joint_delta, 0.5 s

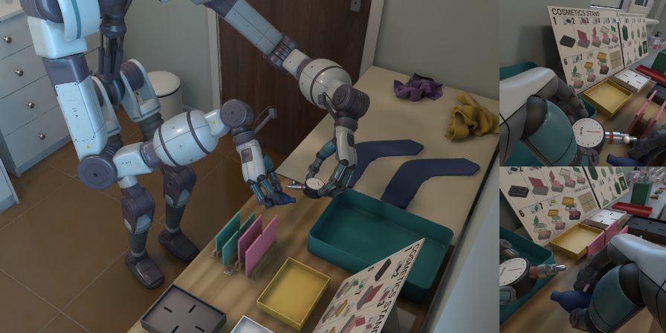R joints 35 7 -44 113 -31 -95 106, 634 38 810, 46 29 -84, 53 -85 0, 27, tips 22 33 153, 34 80 154, 9 82 154. L joints 50 37 -29 96 77 -57 14, 721 113 859, -22 -62 -75, -93 35 -3, 47, tips 22 -24 153, 31 -93 155, 6 -89 154. Torso joints 479. Camera 1277 -725 1769, -53 54 -65, 72 70 0

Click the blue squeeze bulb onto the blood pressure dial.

R548564538622666397281485t502527491i498487496m499487495 L500500500500501500500485t505462489i499528493m501510497
